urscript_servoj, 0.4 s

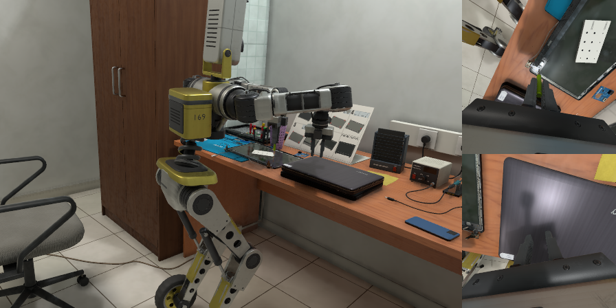R joints 102 37 -111 100 -84 72 23, 459 -143 856, 4 4 -100, 62 -79 0, 26. L joints 87 23 -88 109 -92 93 28, 371 39 876, -1 2 -100, 85 53 0, 10. Torso joints 337. Base. Camera -671 -1324 1320, 49 82 -29, 86 -50 4
servoj([1.7774, 0.6384, -1.9289, 1.7452, -1.4621, 1.2613, 0.4007]) # right
rq_move(194) # right
servoj([1.5196, 0.4014, -1.5345, 1.8974, -1.6017, 1.6246, 0.4848]) # left
rq_move(231) # left
set_torso([0.337])
set_base([0.000, 0.000, 0.0000])

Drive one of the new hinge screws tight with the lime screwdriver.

servoj([1.5044, 0.4017, -1.5187, 1.9007, -1.6155, 1.6380, 1.4657]) # left
rq_move(255) # left
set_base([0.000, 0.000, 0.0002])
